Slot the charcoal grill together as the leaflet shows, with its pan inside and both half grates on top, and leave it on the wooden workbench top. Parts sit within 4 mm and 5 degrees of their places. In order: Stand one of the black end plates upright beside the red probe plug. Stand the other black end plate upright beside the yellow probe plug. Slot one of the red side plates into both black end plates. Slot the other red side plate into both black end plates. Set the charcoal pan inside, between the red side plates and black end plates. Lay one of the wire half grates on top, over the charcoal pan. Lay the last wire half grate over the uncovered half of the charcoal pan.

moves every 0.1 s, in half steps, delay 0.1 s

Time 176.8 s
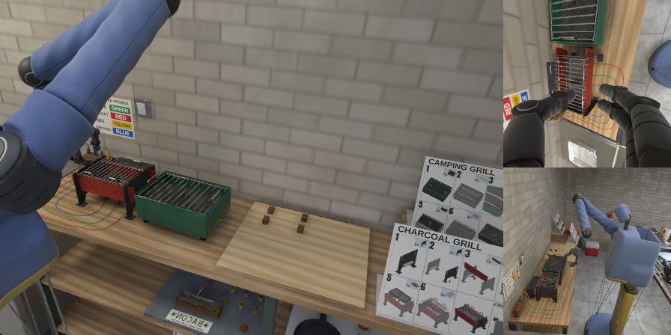C529 R360653539512590542470543415040t500468677i515531678m485531678e437516503

done
